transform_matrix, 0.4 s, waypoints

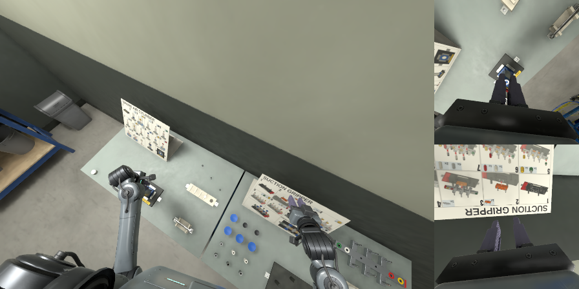R 363 -300 314, 71 0 -71, 0 100 0, 30. L 256 411 218, 1 -1 -100, -97 -23 0, 11. Base. Head 15 64. Camera 220 16 992, 42 11 -90, 26 -97 0
right matrix: -0.708 -0.005 0.706 0.363 -0.007 1.000 0.000 -0.300 -0.706 -0.005 -0.708 0.314; gripper: 0.030
left matrix: 0.228 -0.974 0.006 0.256 -0.974 -0.228 -0.006 0.411 0.007 -0.004 -1.000 0.218; gripper: 0.011
base: 0.000 0.000 0.000
head: 0.262 1.117

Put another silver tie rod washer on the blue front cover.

right matrix: -0.708 -0.004 0.706 0.363 -0.007 1.000 -0.001 -0.300 -0.706 -0.005 -0.708 0.314
left matrix: 0.494 -0.869 0.006 0.249 -0.869 -0.494 0.000 0.447 0.003 -0.005 -1.000 0.207; gripper: 0.008
head: 0.264 1.117
